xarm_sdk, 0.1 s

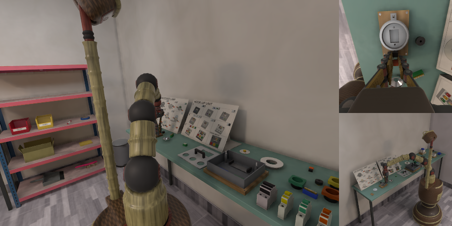R 467 582 49, -1 -1 -100, 100 -1 -1, 14. Base. Camera -176 -474 484, 57 79 -23, 80 -60 -7
arm.set_servo_cartesian([467.2, 582.0, 48.8, -179.5, 0.6, 89.2])
arm.set_gripper_position(92)
base.move(0.0, 0.0, 0.0)

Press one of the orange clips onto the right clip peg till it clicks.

arm.set_servo_cartesian([466.6, 581.5, 39.9, -179.6, 0.4, 89.2])
arm.set_gripper_position(44)
